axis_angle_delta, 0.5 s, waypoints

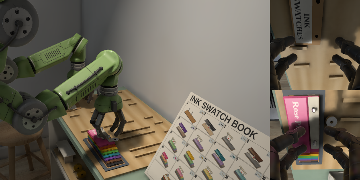R 387 -108 811, 0 0 -100, 100 2 0, 31, tips 18 -24 146, 18 24 146, -18 24 146, -18 -24 146. L 394 230 790, 0 0 -100, 100 -8 0, 68, tips 18 42 146, 18 -42 147, -18 -42 147, -18 42 146. Base. Camera -11 -978 1368, 46 80 -38, 88 -48 5

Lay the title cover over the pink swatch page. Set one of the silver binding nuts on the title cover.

right position: 7.2 -1.5 1.9; rotation: -0.01 -0.01 1.00 7.4; gripper: 3.2; thumb: 0.0 0.0 0.0; index: 0.0 0.0 0.0; middle: 0.0 0.0 0.0; ring: 0.0 0.0 0.0
left gripper: 6.8; thumb: 0.0 0.0 0.0; index: 0.0 -0.1 0.0; middle: 0.0 -0.1 0.0; ring: 0.0 0.1 0.0
base: 0.0 0.0 0.0
